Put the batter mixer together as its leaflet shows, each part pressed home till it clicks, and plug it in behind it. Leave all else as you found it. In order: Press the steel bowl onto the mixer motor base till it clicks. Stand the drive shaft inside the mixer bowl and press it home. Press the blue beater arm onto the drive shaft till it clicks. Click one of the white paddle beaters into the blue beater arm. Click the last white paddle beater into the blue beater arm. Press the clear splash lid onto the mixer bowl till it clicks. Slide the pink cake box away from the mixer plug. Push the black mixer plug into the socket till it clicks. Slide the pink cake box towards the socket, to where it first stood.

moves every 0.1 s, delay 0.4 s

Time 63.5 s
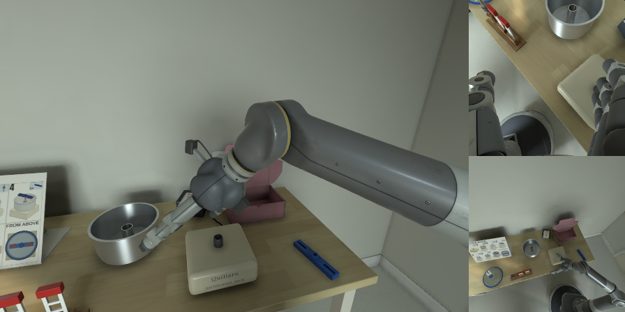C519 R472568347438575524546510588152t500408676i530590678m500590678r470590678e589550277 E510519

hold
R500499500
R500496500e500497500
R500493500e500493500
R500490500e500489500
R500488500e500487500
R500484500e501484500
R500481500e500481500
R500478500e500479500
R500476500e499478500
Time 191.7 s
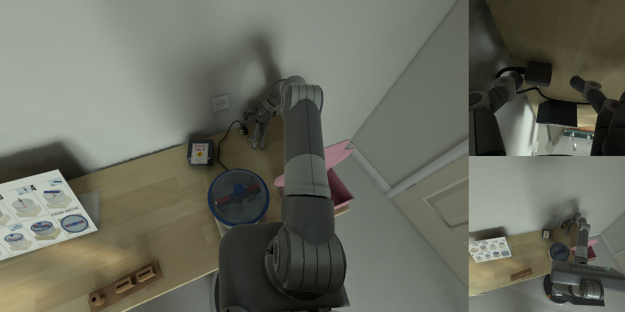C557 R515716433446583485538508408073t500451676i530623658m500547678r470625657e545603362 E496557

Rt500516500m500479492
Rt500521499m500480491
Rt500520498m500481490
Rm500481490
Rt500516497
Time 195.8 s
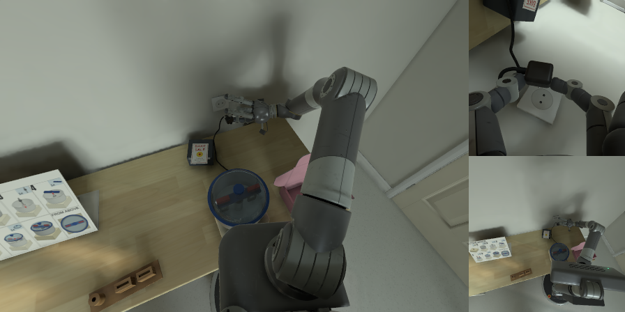C557 R495676421403521507478408469034t500456675i530623658m500514670r470625657e567586353 E496557

R498498499
hold
hold
R499500507499500501500
R499499515499500503500
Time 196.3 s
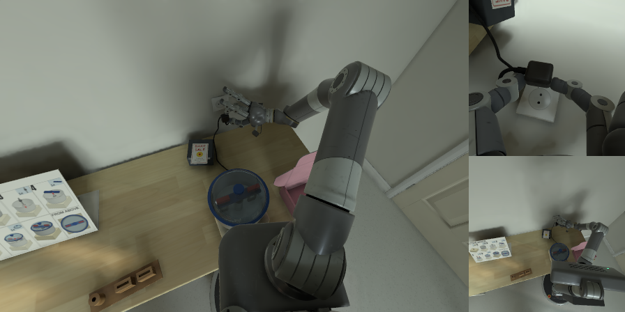C557 R491672419403516520482402490034t500456675i530623658m500514670r470625657e570581349 E496557

R499499520499499504500
R499500522499500504500
R498500521499500503500
R497500517
R497499513
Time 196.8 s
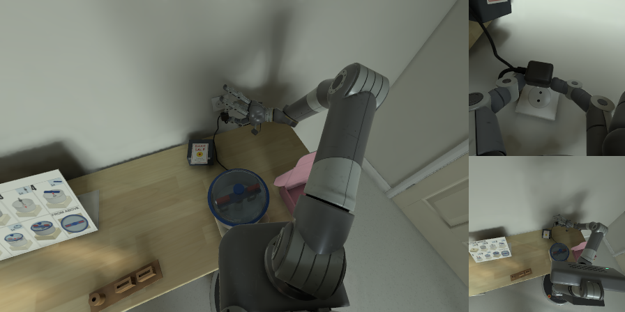C557 R491672422403514520484402491034t500456675i530623658m500514670r470625657e571583351 E496557

R496499510500501501500
R496500508
R496500507
hold
hold
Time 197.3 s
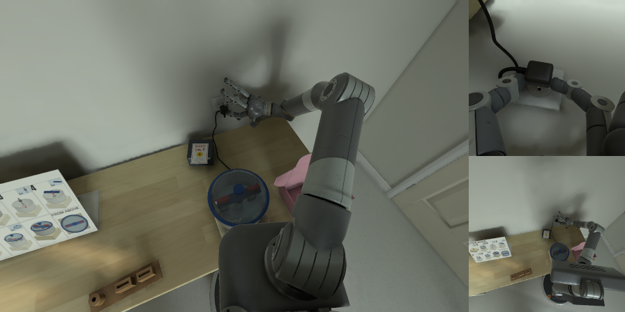C557 R490672432402510519488401492034t500456675i530623658m500514670r470625657e569592354 E496557

hold
R496500503
R494500506
R492500507
R491500508
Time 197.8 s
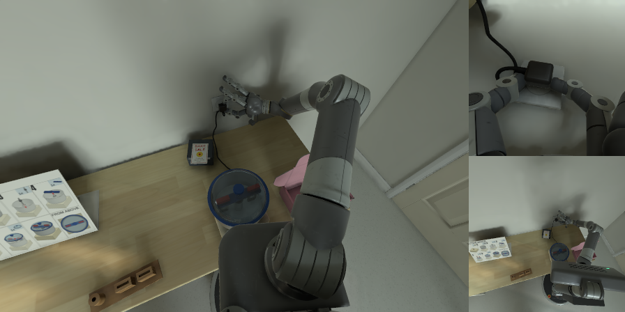C557 R489672435402509520489401493034t500456674i530623658m500514670r470625657e568593355 E496557

R491500506
hold
R497500501t500501503
R499500499t500502505
R499501499t500504506
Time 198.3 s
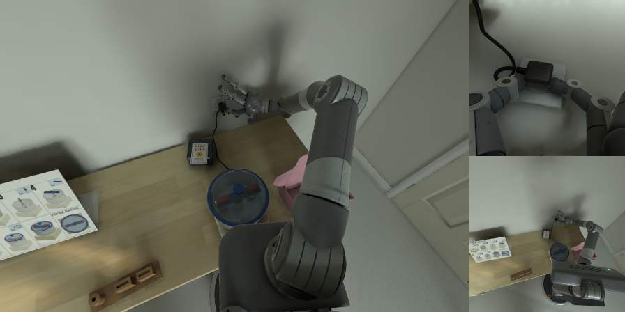C557 R487672437402510519488401493034t500457674i530623658m500514669r470625657e566594356 E496557

Rt500507505
R497502500t500509502
Rt500510499
R495501500t500485498m500507499
Rt500473496m500509498
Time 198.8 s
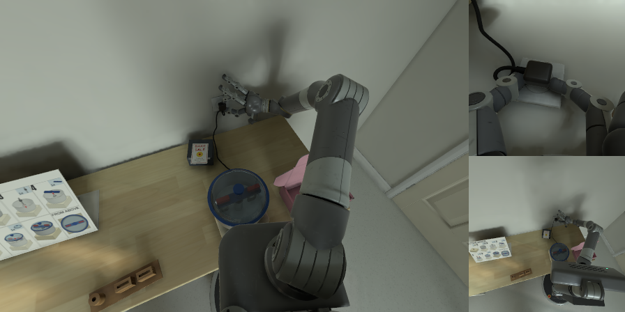C557 R488671437403510520488401493035t500455678i530623658m500513670r470625657e567593355 E496557

Rt500470495m500509497
Rt500468493m500511498
Rt500499499m500509505
Rt500512500m500500504
R502503500500500499500t500517501m500495504
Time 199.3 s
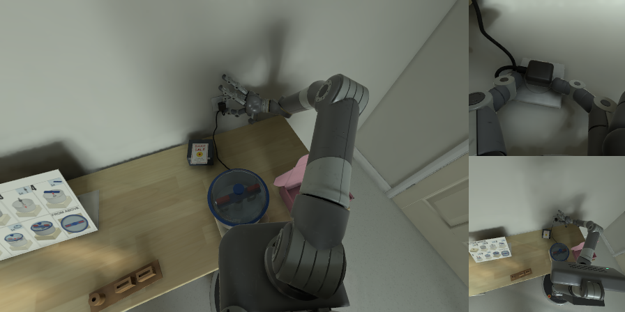C557 R488672437403510520488401493053t500443678i530623658m500519669r470625657e567593355 E496557

Rt500514500m500496503
Rt500509500m500499504
Rm500502504
Rt500503500m500503504
Rm500502502
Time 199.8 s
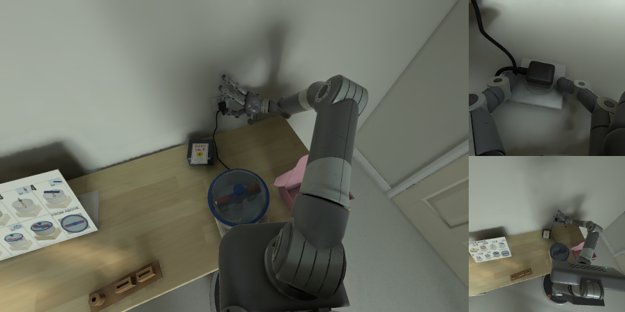C557 R488672436402510520489401492054t500445676i530623658m500523673r470625657e567594355 E496557

hold
R501500500
R507500500t500502500
R513500499
R517501497t500501500
R518503494
R514506486
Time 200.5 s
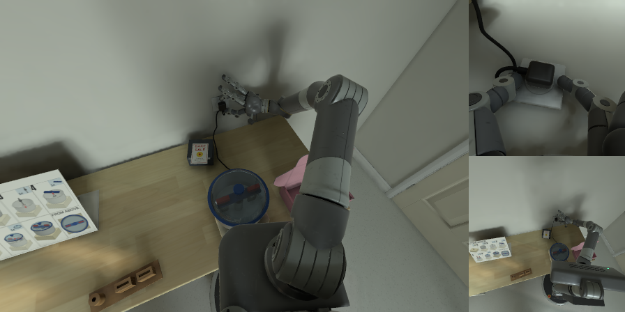C557 R488672437402510520489401492053t500450676i530623658m500526678r470625657e567594355 E496557

R507510481
R497516484
R489519491
R487516499
R491509505
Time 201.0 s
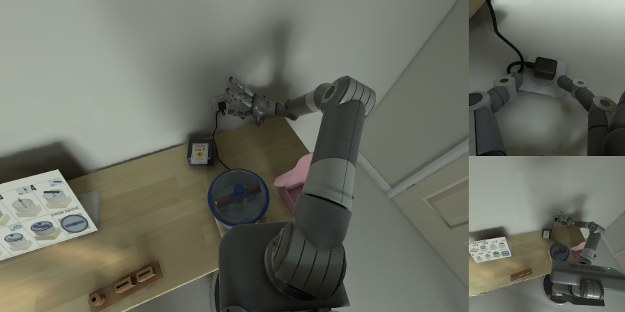C557 R496673433402510520489401492052t500451676i530623658m500526678r470625657e571593353 E496557

R495503507
R496500508
R496500509m500501501
R495500511m500501502
R495500513m500502503
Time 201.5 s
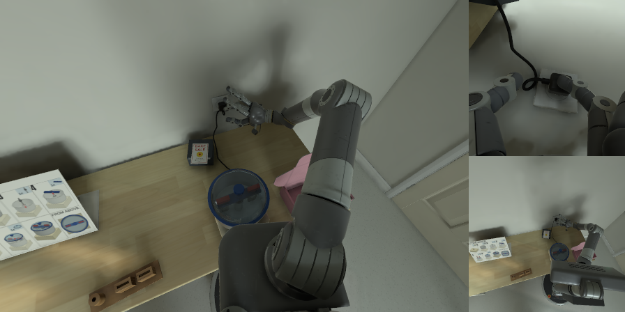C557 R492681430402510520489401492052t500451676i530623658m500526678r470625657e570598355 E496557

R495499515m500502504
hold
R494500512m500503504
Rm500506503
Rm500507502
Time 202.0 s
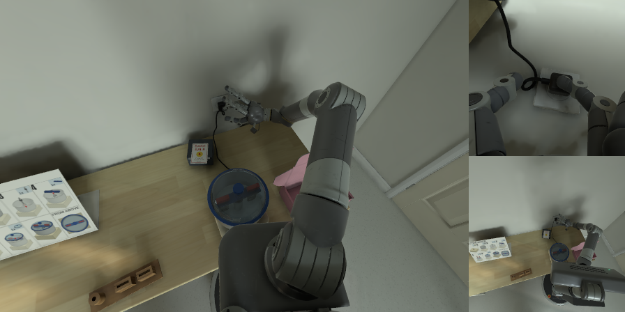C557 R490681432402509518489401491051t500451676i530623658m500525677r470625657e568601357 E496557

R495500510m500509501
R500499505m500510501
R508496498m500510501
R517490490
R524484483m500501500
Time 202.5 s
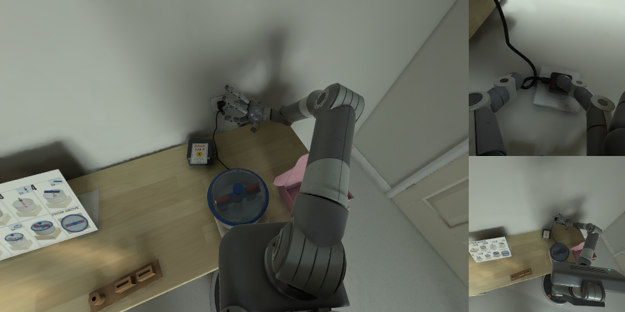C557 R490681433402509518489401490051t500451676i530623658m500525679r470625657e568601357 E496557

R526475483m500494499
R525467487m500492499
R524465489
R522467491
R517475493
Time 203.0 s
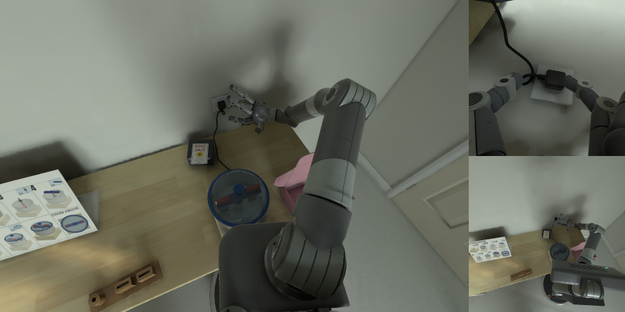C557 R497678429402510520489401492060t500451676i530623658m500535679r470625657e573594353 E496557

R511483495
R505492498
R502497500
R500500500
hold
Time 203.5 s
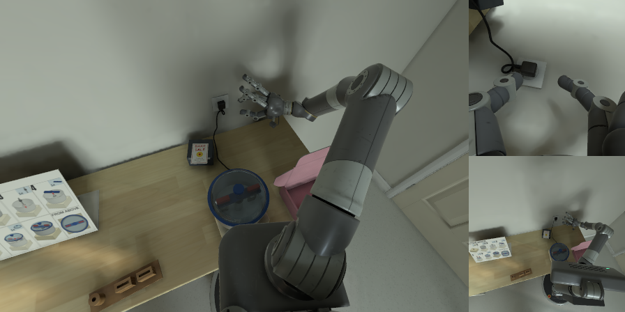C557 R510661423403510520488401492053t500451676i530623658m500527678r470625657e579579345 E496557

hold
Rt500494502i500497502m500509503r500495504
Rt500479504i500487510m500526505r500485512
Rt500465502i500480514m500547503r500473518
Rt500466499i500479512m500549498r500471517
Rt500472496i500487507m500535496r500478511
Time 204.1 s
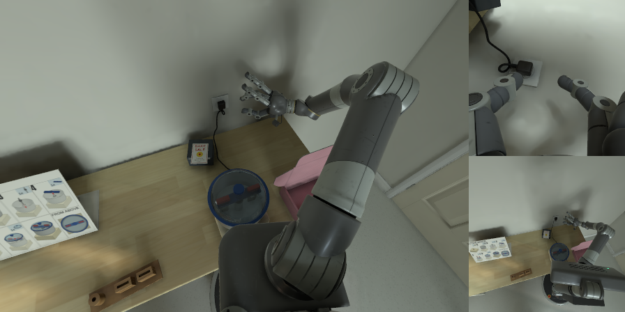C557 R511659422402510520489401492053t500451676i530623658m500527678r470625657e580577343 E496557

Ri500494502m500522495r500489505
Ri500494502m500511497
Rt500497499
R501499499t500504499i500492501m500497499r500495500
R507495496501500497500t500512500i500486500m500488500r500488500
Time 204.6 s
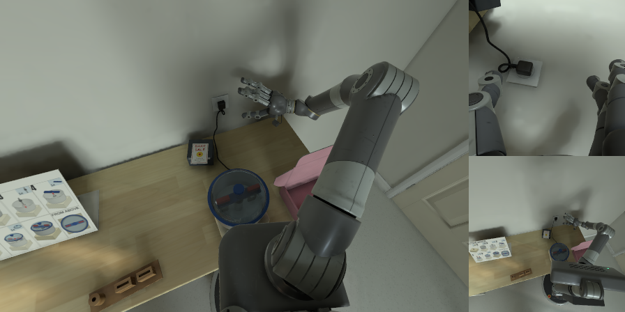C557 R511659422402510520489401492147t500412677i530596677m500582680r470593677e580577343 E496557

R515490493503500493500r500488500
R524483487504500489500t500510500i500490500m500489500r500489500
R532478483505499486500t500508500i500489500m500489500r500489500
R537474481506499483500t500507500i500489500m500489500r500489500
R539474480507499482500t500506500i500489500m500489500r500489500
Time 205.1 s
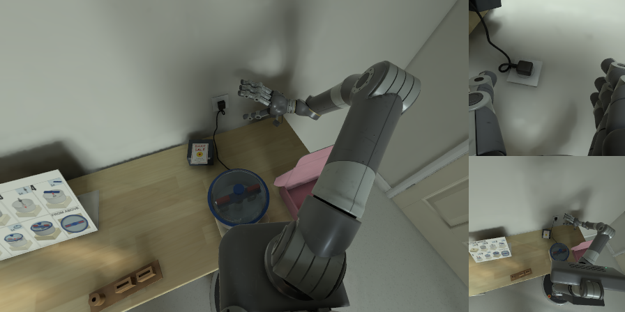C557 R512658421403511520487401492149t500412676i530585679m500584678r470585678e580576342 E496557

R539474478507499482500t500507499i500489500m500489500r500489500
R540475477506499482500t500507499i500489500m500489500r500489500
R541477476506499482500t500508500i500489500m500489500r500489500
R542479474506499482500t500509500i500489500m500489500r500489500
R542482472506499483500t500510500i500488500m500489500r500488500
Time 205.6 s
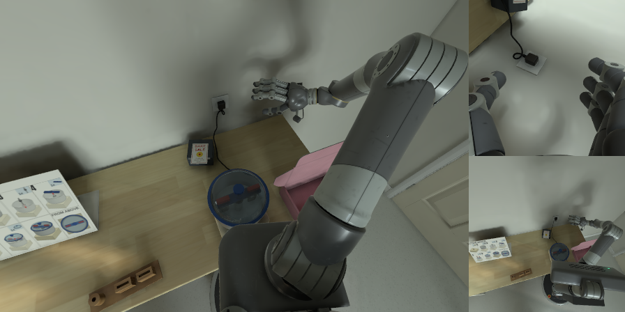C557 R530647413409535522461410482118t500425677i530568678m500567678r470567678e575554328 E496557

R542484470506499484500t500510500i500488500m500488500r500488500
R541487469505499484500t500510500i500488500m500488500r500488500
R542490468505499484500t500510500i500488500m500488500r500488500
R541493466505499485500t500510500i500488500m500488500r500488500
R541495466505500486500t500511500i500495500m500494500r500495500
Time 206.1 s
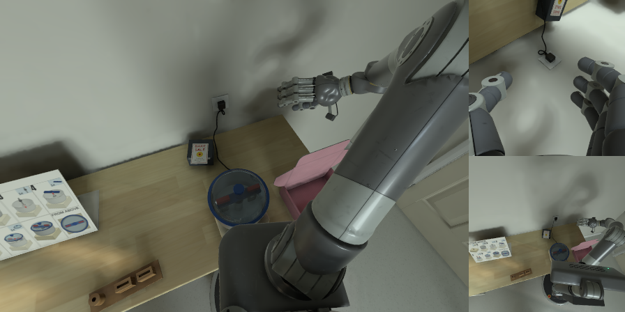C557 R553635399425560528434431471092t500436676i530552678m500551678r470551678e566536310 E496557

R541496465504500486500t500511500i500494500m500495500r500494500
R540497465504499486500t500512500
R539498465504499486500t500512500
R539500466504500487500t500504499i500497499m500497499r500497499
R539507466504500488500t500515496i500491498m500491498r500492498
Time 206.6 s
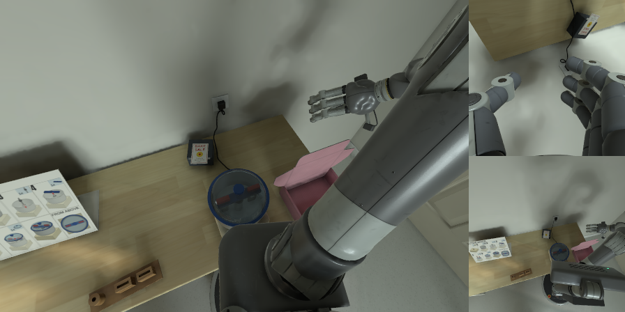C557 R576630381444575535418456465062t500449676i530535678m500534679r470535678e559527294 E496557

R537515466504500488500t500502500i500499500m500499500r500499500
R534523468503500490500t500513497i500495499m500495499r500495499
R530531470502500492500t500499501i500504501m500504501r500504501
R524539475501500495500e521506505
R520545479501500497500i500504501
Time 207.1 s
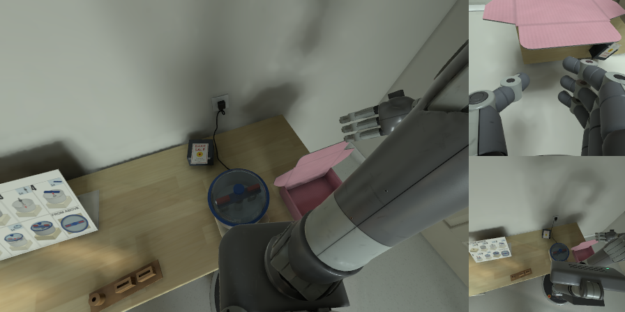C557 R599631362464583542410481461044t500463676i530530678m500530678r470530678e555523283 E496557

R516548482500500498500
R512549484m500501500
R509549487r500501500
R508549490
R505547495
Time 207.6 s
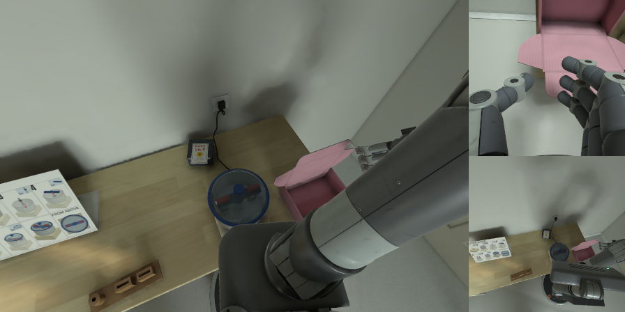C557 R614649346474585546409494460040t500467675i530530678m500530678r470530678e564526285 E496557

R501544501
R498540506
R496536509e522519510
R495528508
R496519507
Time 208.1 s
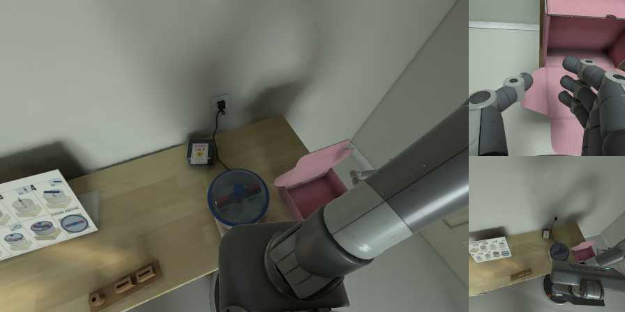C557 R619677340474585546409494460041t500466675i530531678m500531678r470531678e582537294 E496557

R497510504
hold
hold
hold
R498506503t500503500i500495500m500496500r500496500
